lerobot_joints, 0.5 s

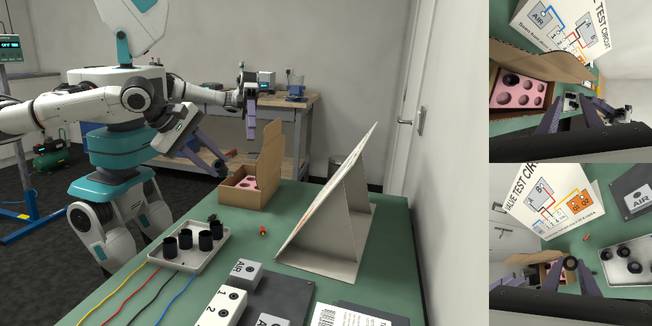R joints 94 71 -82 98 -70 61 54, 554 -271 191, 44 53 -73, -31 -67 -68, 34. L joints 70 36 -56 102 -94 56 85, 549 -16 218, 35 -78 -52, 26 -45 85, 43. Torso joints 335. Base. Camera 913 -985 479, -35 87 -33, 93 37 0
{"right_j1.pos": 93.6, "right_j2.pos": 70.6, "right_j3.pos": -81.9, "right_j4.pos": 97.9, "right_j5.pos": -69.6, "right_j6.pos": 61.2, "right_j7.pos": 53.8, "right_grip.pos": 27, "left_j1.pos": 70.3, "left_j2.pos": 35.8, "left_j3.pos": -55.7, "left_j4.pos": 101.8, "left_j5.pos": -94.4, "left_j6.pos": 56.4, "left_j7.pos": 84.6, "left_grip.pos": 33, "t1.pos": 335.0, "forward.pos": 0.0, "left.pos": 0.0, "turn_left.pos": 0.0}

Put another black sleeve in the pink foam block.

{"right_j1.pos": 87.1, "right_j2.pos": 71.0, "right_j3.pos": -77.6, "right_j4.pos": 103.1, "right_j5.pos": -56.6, "right_j6.pos": 46.8, "right_j7.pos": 56.6, "right_grip.pos": 19, "left_j1.pos": 58.8, "left_j2.pos": 36.3, "left_j3.pos": -49.9, "left_j4.pos": 104.3, "left_j5.pos": -91.0, "left_j6.pos": 40.9, "left_j7.pos": 86.7, "left_grip.pos": 40, "t1.pos": 335.0, "forward.pos": 0.0, "left.pos": 0.0, "turn_left.pos": 0.0}
